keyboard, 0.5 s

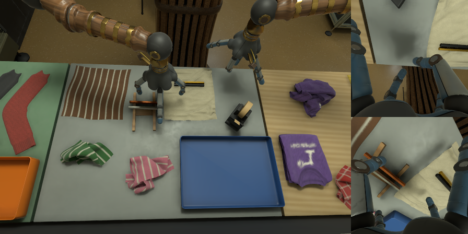R -16 739 417, 1 100 0, 100 -1 1, 164, tips 0 -92 179, 146 0 158, 0 92 179, -146 0 158. L 316 695 543, 0 100 0, -64 0 -77, 32, tips 0 26 179, 146 0 157, 0 -26 179, -146 0 157. Base. Camera 800, 6 93 37, 100 -7 0

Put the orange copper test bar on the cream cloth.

R> a53 f6 s30 e1
